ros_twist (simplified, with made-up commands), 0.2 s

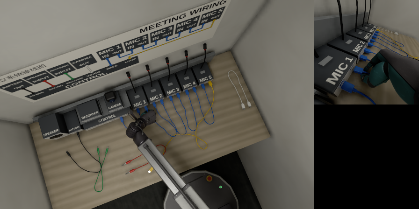R 826 74 29, 41 0 -91, -7 -100 -3, 0, tips 15 35 122, 16 63 122, 7 36 87, -8 32 79, -18 32 70. Base. Camera 611 104 1404, 17 -7 -98, -42 -91 0

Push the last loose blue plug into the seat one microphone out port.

twist: {linear: {x: 0.000, y: 0.000, z: 0.000}, angular: {x: 0.00, y: 0.00, z: 0.00}}
gripper: {position: 0.000}
thumb: {thumb_x: 0.000, thumb_y: 0.000, thumb_z: 0.000}
index: {index_x: 0.002, index_y: -0.006, index_z: -0.002}
middle: {middle_x: 0.000, middle_y: 0.000, middle_z: 0.000}
ring: {ring_x: 0.000, ring_y: 0.000, ring_z: 0.000}
little: {little_x: 0.000, little_y: 0.000, little_z: 0.000}
cmd_vel: {linear: {x: 0.000, y: 0.000}, angular: {z: 0.00}}
